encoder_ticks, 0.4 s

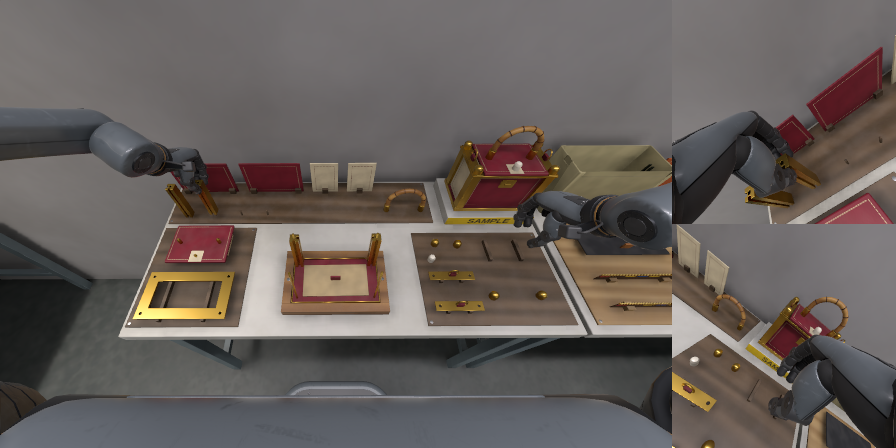R joints 66 120 -95 119 -95 22 -160, 437 -400 928, 0 0 -100, 100 1 0, 32, tips 17 22 123, 26 71 125, 6 71 124, -13 40 66. L joints 92 81 -121 89 -94 21 -145, 606 346 892, 0 -1 -100, -100 -1 0, 14, tips 16 -29 123, 25 -60 125, 6 -60 124, -13 -41 59. Torso joints 662. Base. Head 0 55. Camera 123 0 1406, 57 0 -82, 0 -100 0
2797,3410,962,3402,964,2296,232,32,17,22,123,26,71,125,6,71,124,-13,40,66,3098,2970,677,3057,983,2290,399,14,16,-29,123,25,-60,125,6,-60,124,-13,-41,59,662,0,0,2048,2047,2674

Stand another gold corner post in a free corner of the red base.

2796,3408,961,3400,966,2296,230,33,17,22,123,26,72,125,6,71,124,-13,41,66,3217,3017,691,3194,811,2504,727,0,18,-49,117,24,-47,121,6,-53,121,-13,-41,58,662,0,0,2048,2049,2674
